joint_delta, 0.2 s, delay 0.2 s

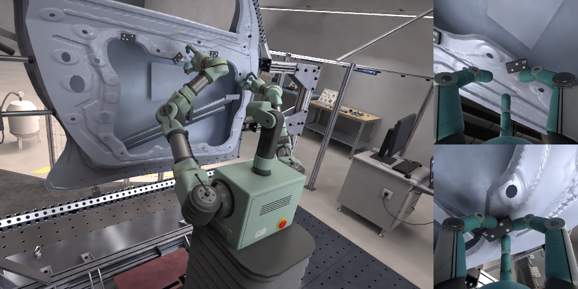R joints 82 47 -15 77 66 -68 79, 690 -501 1538, 100 0 7, -4 -87 50, 30, tips 0 -25 133, 17 10 131, -21 12 133. L joints 113 -5 -49 72 51 -108 53, 629 -58 1648, 100 -6 0, 2 50 -87, 48, tips 0 32 133, 28 -16 133, -28 -16 132. Torso joints 473. Base. Camera -467 632 1775, 70 -60 -38, -59 -79 15

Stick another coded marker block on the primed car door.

R503499497497503495497485t500503498i500500500m503496498 L500500500500500500500501t500500500i499500500m501500500
